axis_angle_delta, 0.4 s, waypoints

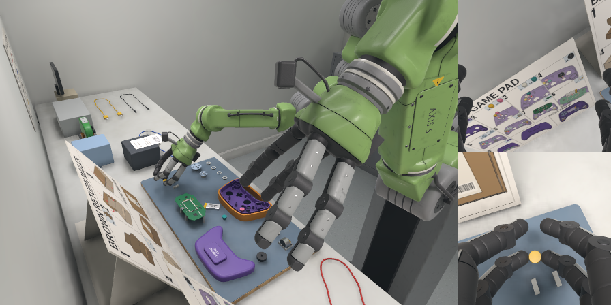R 690 -217 64, 67 4 -74, 6 -100 0, 11, tips 18 -13 147, 18 13 147, -18 14 147, -18 -14 147. L 555 361 401, 64 12 -76, -16 -94 -29, 126, tips 18 74 147, 18 -74 147, -18 -74 147, -18 74 147. Base. Camera 654 596 622, -19 -84 -51, -98 22 0

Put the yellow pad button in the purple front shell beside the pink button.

right position: -7.7 6.5 3.1; rotation: -0.01 0.00 1.00 27.6; gripper: 1.0; index: 0.0 0.0 0.0; middle: 0.0 -0.1 0.0; ring: 0.0 0.1 0.0
left position: -0.1 0.0 0.0
base: 0.0 0.0 0.0
